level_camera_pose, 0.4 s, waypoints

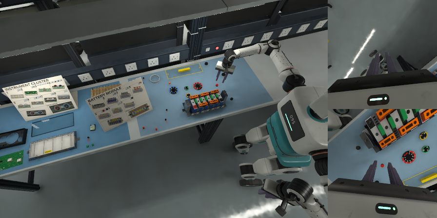R 417 1101 867, 0 100 -1, -91 0 42, 40. L 457 940 45, 0 100 0, -88 0 48, 22. Base. Camera 2004, -3 87 48, 100 3 0
R604775467500600499409500542040 L614735261500600500412500548022 B500500500

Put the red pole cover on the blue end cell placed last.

R607790476499600499400499497045 L614735261500600500412500547022
